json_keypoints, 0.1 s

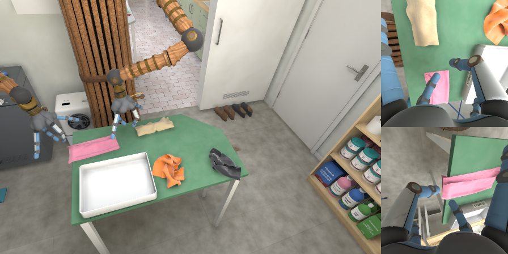R 429 -309 919, 24 31 -92, 63 67 39, 40, tips 0 -30 179, 146 0 157, 0 30 179, -139 0 163. L 460 62 977, 17 9 -98, 62 76 18, 40, tips 0 30 179, 146 0 157, 0 -30 179, -146 0 157. Base. Camera 1378 16 1860, -64 30 -70, 34 94 9
{"right": {"points": [399.8, -346.1, 1029.7, 409.9, -329.1, 907.6, 447.7, -288.8, 931.1], "thumb": [0.0, -29.7, 178.9], "index": [146.0, 0.0, 157.3], "middle": [-0.1, 29.9, 178.7], "ring": [-139.5, 0.1, 163.2]}, "left": {"points": [438.8, 50.9, 1094.5, 478.3, 85.0, 982.3, 441.0, 39.1, 971.3], "thumb": [0.0, 29.6, 178.6], "index": [145.6, 0.1, 157.4], "middle": [-0.2, -30.1, 179.0], "ring": [-146.1, 0.1, 157.2]}, "base": [0.0, 0.0, 0.000]}

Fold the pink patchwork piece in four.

{"right": {"points": [409.2, -356.3, 1029.4, 416.6, -336.3, 907.5, 451.3, -293.6, 931.4], "thumb": [0.0, -29.6, 178.9], "index": [145.8, 0.0, 157.2], "middle": [0.1, 30.5, 178.5], "ring": [-145.7, 0.1, 157.1]}, "left": {"points": [465.4, 87.9, 1115.8, 497.6, 120.9, 1001.0, 464.2, 71.5, 993.2], "thumb": [0.0, 29.8, 178.4], "index": [145.6, 0.1, 157.3], "middle": [-0.2, -30.5, 178.8], "ring": [-145.2, 0.1, 157.8]}}
